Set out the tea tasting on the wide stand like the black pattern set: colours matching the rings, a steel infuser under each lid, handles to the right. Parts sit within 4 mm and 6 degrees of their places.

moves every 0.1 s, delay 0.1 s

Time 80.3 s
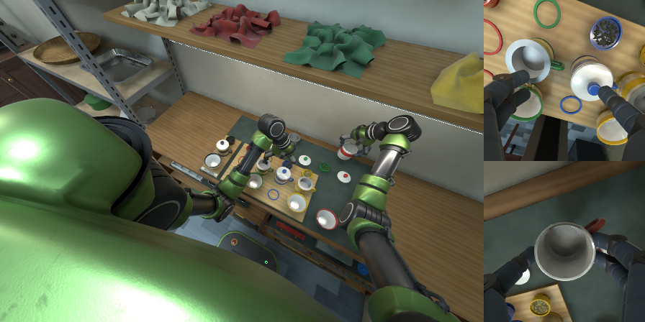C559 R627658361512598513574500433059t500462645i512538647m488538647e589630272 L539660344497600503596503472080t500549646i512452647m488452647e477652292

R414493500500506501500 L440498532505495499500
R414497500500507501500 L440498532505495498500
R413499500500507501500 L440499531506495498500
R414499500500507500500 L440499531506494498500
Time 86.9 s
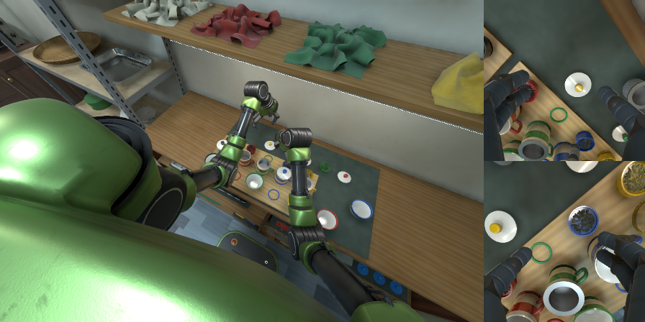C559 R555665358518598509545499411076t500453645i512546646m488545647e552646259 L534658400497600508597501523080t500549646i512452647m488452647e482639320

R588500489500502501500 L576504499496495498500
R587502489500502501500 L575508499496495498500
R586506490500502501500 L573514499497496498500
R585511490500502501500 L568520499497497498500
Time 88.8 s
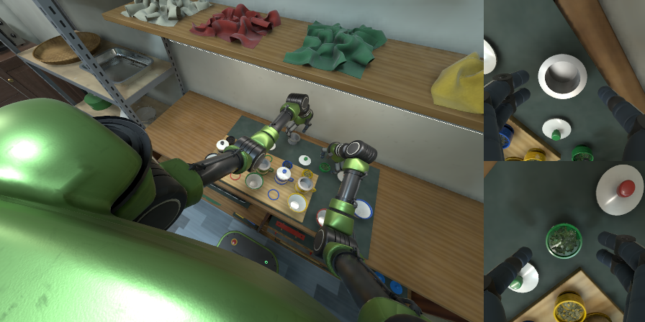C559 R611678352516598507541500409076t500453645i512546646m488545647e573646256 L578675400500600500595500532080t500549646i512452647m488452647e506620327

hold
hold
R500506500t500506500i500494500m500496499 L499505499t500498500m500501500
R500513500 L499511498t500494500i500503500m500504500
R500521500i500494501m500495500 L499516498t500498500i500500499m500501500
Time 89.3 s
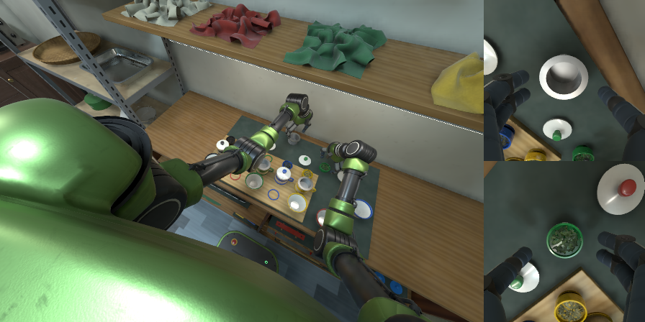C559 R611679352516598508541500409074t500454645i512545646m488545647e573646256 L577675400500600500595500532080t500549646i512452647m488452647e505620327

R500524500t500501500i500499500m500499500 L499519498t500494500i500505500m500505500
R500523500t500504500i500497500m500497500 L499517498t500502500i500501500m500499500
R500518499t500503500m500497500 L499514499m500499500
R499512499t500504500i500497500m500497500 L499508499
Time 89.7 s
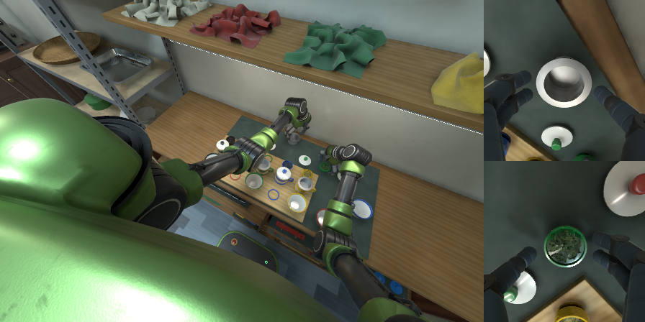C559 R611686352516598507541500409064t500459645i512540646m488541647e573646255 L577681400500600500595500532072t500544646i512455647m488456647e505620327

Rt500501500i500499500
hold
Rt500499500
hold
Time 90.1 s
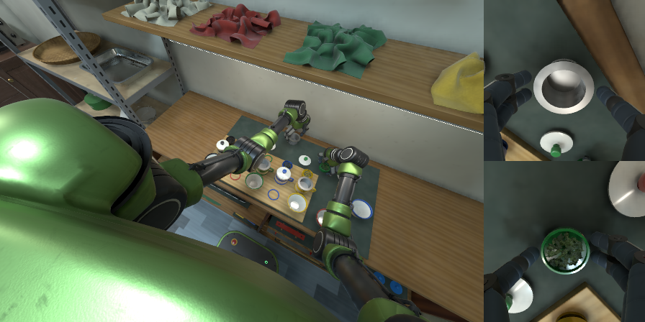C559 R611689352516598507541500409059t500462645i512538646m488538647e572646254 L577683400500600500595500532076t500547646i512455647m488454647e505620327

hold
L500499498t500495500i500505500m500505500
hold
Lt500495500
L500499498t500495500i500505500m500505500
Lt500495500i500505500m500505500
L499498498t500499500i500500499m500500499
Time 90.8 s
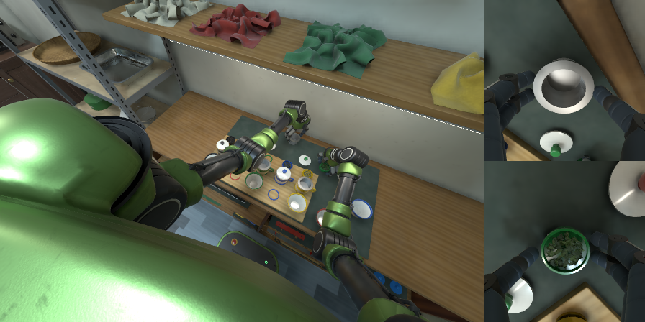C559 R611689352516598508541500409060t500461645i512538646m488538647e572646254 L578683400500600500595500532065t500542646i512460647m488459647e506620327

L498490498t500496499i500502499m500502499
L497480498t500495499i500503499m500503499
L492464496i500504500m500504500
L484452492500501500500m500505500
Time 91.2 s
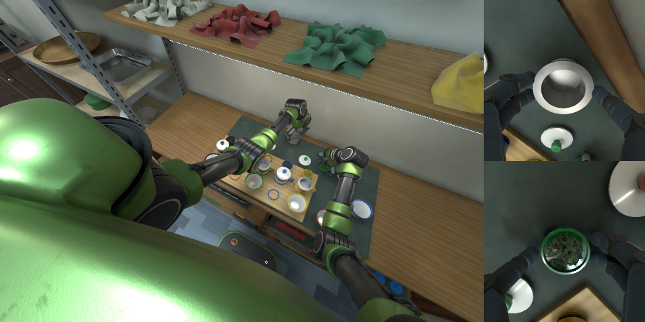C559 R611689352516598507541500409060t500461645i512538646m488538647e572646254 L577680399500600500595500532064t500541645i512460646m488459646e505620327

L470447485i500504500
L456450477500502500500
L442460471500502500500
L433470466500503500500
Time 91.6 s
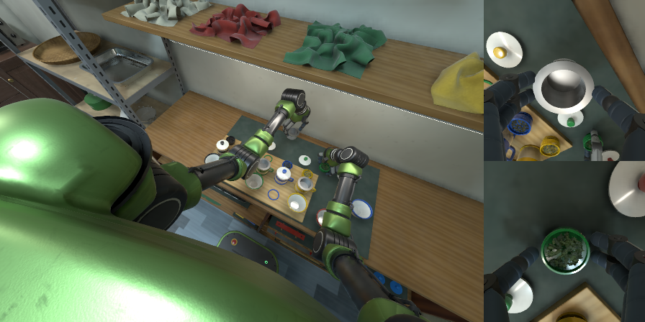C559 R611689352516598508541500409060t500461645i512538646m488538647e572646254 L568664395500600501595500531064t500541645i512460646m488459646e500627323

L427480463499503501500
L424488462499504501500
R500499499 L423494461499504501500
L422498461499504501500
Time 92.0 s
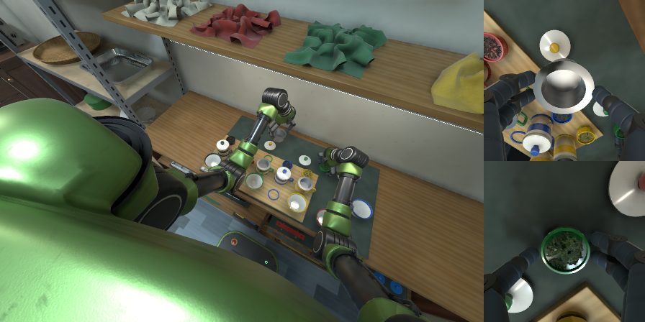C559 R611689353516598507541500409060t500461645i512538646m488538647e573646255 L547658384500600501596499527064t500541645i512460646m488459646e489639315

L422500460499504501500
L422502461
L425504462499503501500
L431507465
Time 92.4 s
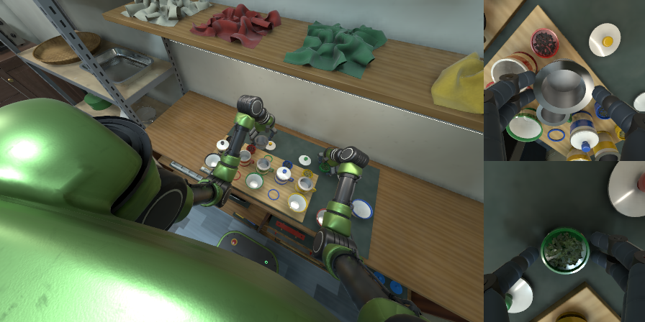C559 R611689353516598507541500409060t500461645i512538646m488538647e573646255 L523658373500600501597500524064t500541645i512460646m488459646e475648304

L446509472499502500500
L461511480
L478508488
L489505494500501501500
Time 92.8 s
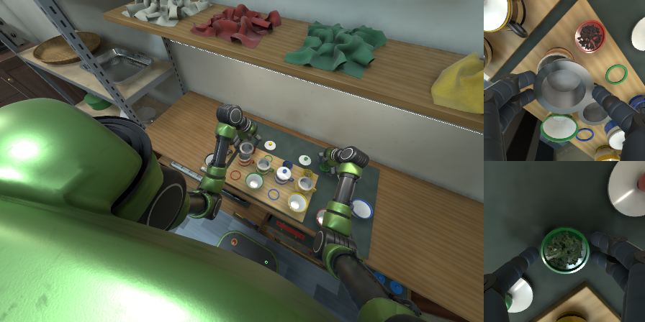C559 R611689353516598508541500409060t500461645i512538646m488538647e573646255 L506661365501600500598499522064t500541645i512460646m488459646e466653294

L496502497
hold
hold
hold
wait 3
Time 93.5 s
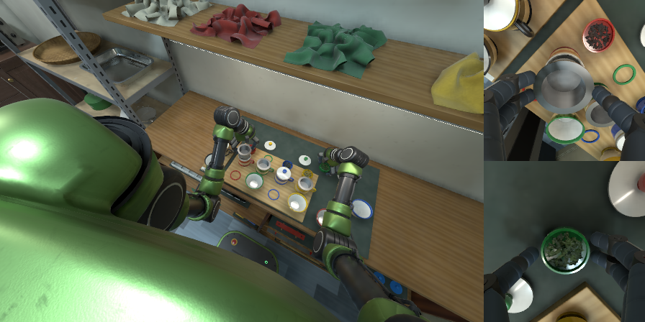C559 R611689353516598507541500409060t500461645i512538646m488538647e573646255 L504662364500600500598500521064t500541645i512460646m488459646e465654291

L501500499
hold
hold
L500499499
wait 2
L499501499
L499505499
L500512499
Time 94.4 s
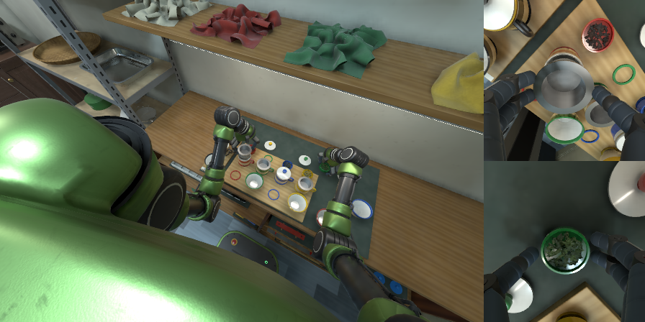C559 R611689353516598507541500409060t500461645i512538646m488538647e573646255 L505662364500600500598500521064t500541645i512460646m488459646e465654291

L500518499
L500524499
L500526499
L499524499
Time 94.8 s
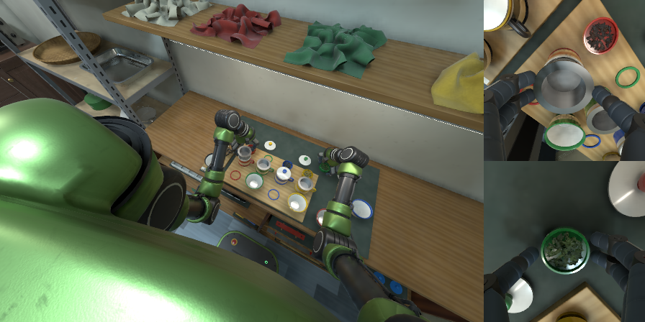C559 R611689353516598507541500409060t500461645i512538646m488538647e573646255 L505667364500600500598500521064t500541645i512460646m488459646e464655289

L499520499
hold
L500506499
hold
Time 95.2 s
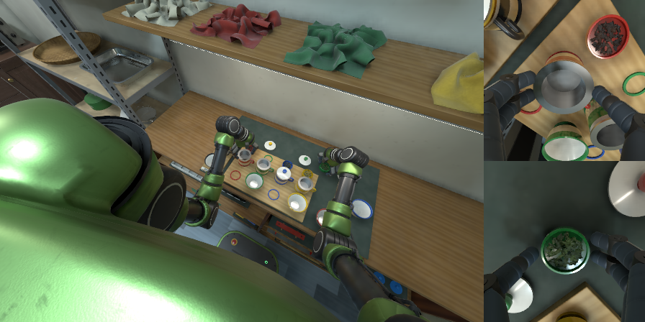C559 R611689353516598507541500409060t500461645i512538646m488538647e573646255 L504674364500600500598500521064t500541645i512460646m488459646e463655286

hold
hold
Rt500505500i500495500m500495500 Lt500498500i500502500m500502500
Lt500499500i500500501m500500501
Rt500505500i500495500m500495500 Lt500502500i500498500m500498500
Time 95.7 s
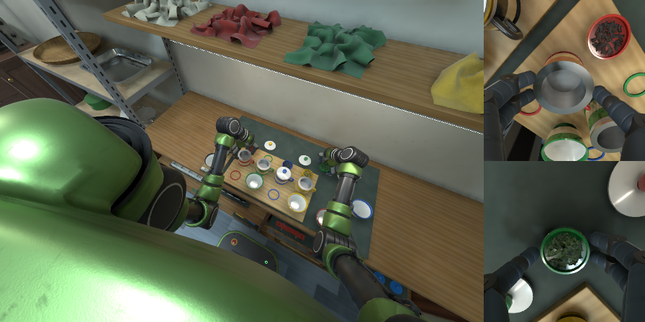C559 R611689353516598507541500409056t500463645i512536646m488536647e573646255 L505674364500600500598500521065t500541645i512460647m488459646e463655286

Rt500505500i500495500m500495500 Lt500503500i500497500m500497500
Rt500505500i500495500m500495500 Lt500504500i500496500m500496500
R500498500t500500501i500500501m500499500 L500498499t500507500i500494500m500494500
R499491500t500505499i500497499m500497499 L499491499m500496500
R495482500500499500500t500510497i500492498m500493498 L497482500
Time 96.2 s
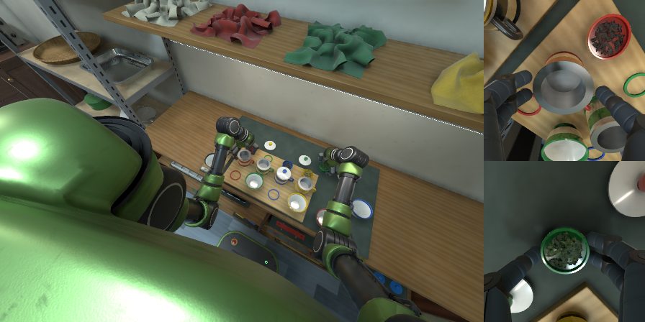C559 R611689353516598507541500409050t500466646i512533647m488532647e573646255 L505674364500600500598500521076t500547645i512454647m488454647e463655285

R482471503500498500500t500514496i500489498m500490498 L488471506501501500500t500501500
R465466505500495500500 L475465513502502500500
R445468509500492500500t500513497i500489498m500489498 L458467522505503501500
R430474512500489500500 L444473530507504501500
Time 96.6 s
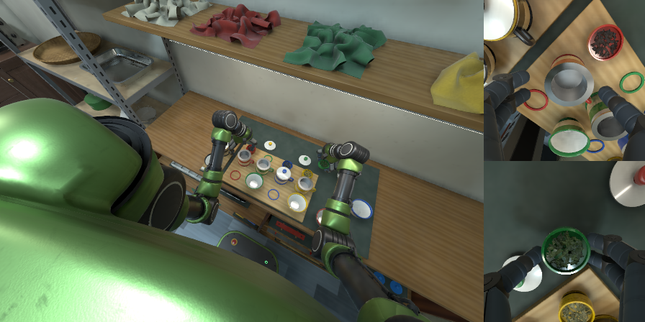C559 R605681354516598508544500410047t500469645i512532647m488532646e572646256 L500666366500600502598500520080t500549645i512453647m488453647e463655289

R420483514500487500500 L435481535509506502500
R417489515500486500500 L430487538510507502500
R416495514500485500500 L429493538511508502500
R416497514500484501500 L429497538512508502500
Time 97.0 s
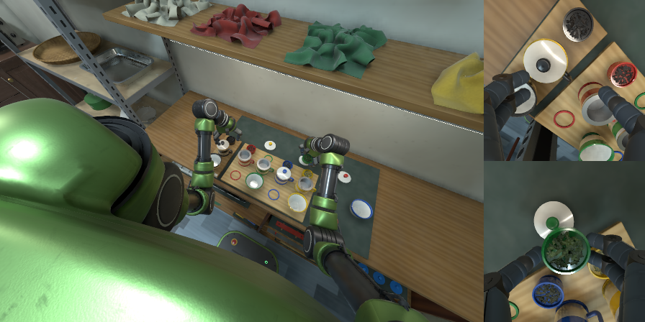C559 R581675359515598510556500417046t500469645i512532647m488532646e565646258 L481660377499599511599500514080t500549645i512452647m488453647e461653296

R415499514500484501500 L429499538512507502500
R416500514500485501500 L429500538512507502500
R421505513500487501500 L433501536511506501500
R429511512500489500500 L439501533509505501500
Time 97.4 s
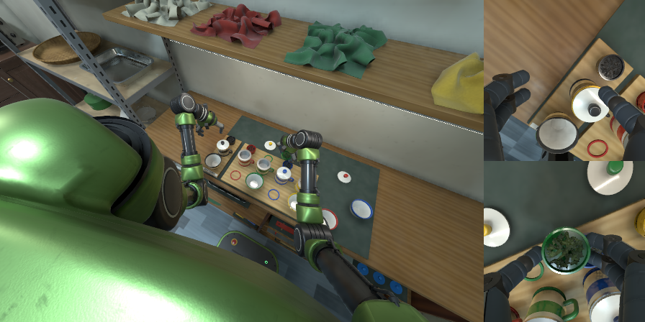C559 R555675364513598512569500427046t500469645i512532647m488532646e557645261 L459660390499597523600500506080t500549645i512452647m488453647e454651302

R447517508500492500500 L451502526507504501500
R465519505 L464503519
R483515502501498501500 L480502510
L491500504
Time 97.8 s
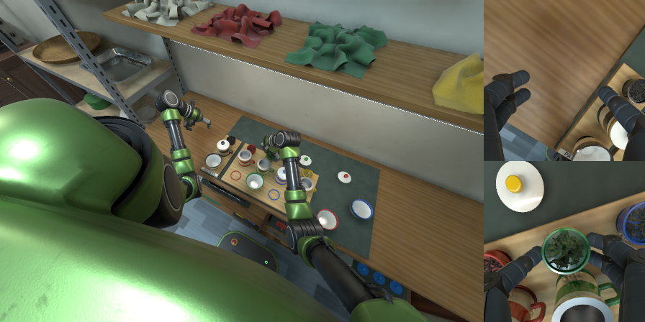C559 R539680367513598513575499433046t500469645i512532647m488532646e552644263 L444661399500595530600500502080t500549645i512452647m488453647e448648308

L498499500501500500500
R500500498
hold
hold
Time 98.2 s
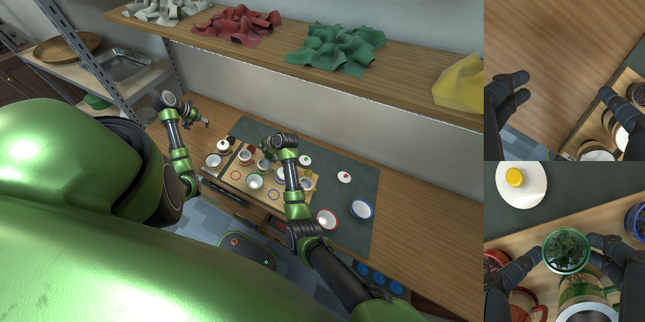C559 R538682367512598513575500434046t500469645i512532647m488532646e551644263 L442661400500595531600500501080t500549645i512452647m488453647e447647309

L500499499
hold
R501499498
R502499498
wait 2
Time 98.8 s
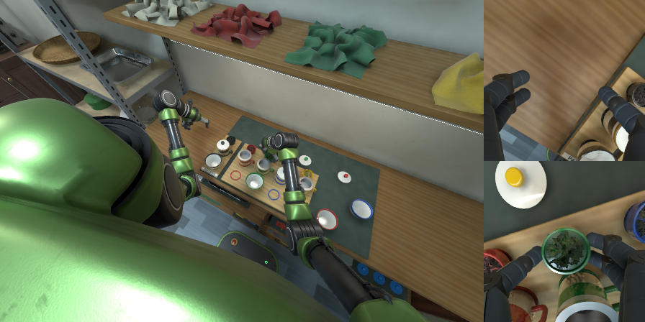C559 R538682367512598513575500434046t500469645i512532647m488532646e551644263 L442661400500595531600500501080t500549645i512452647m488453647e447647309

hold
R499500499
R498502499
R498504499
R499506499
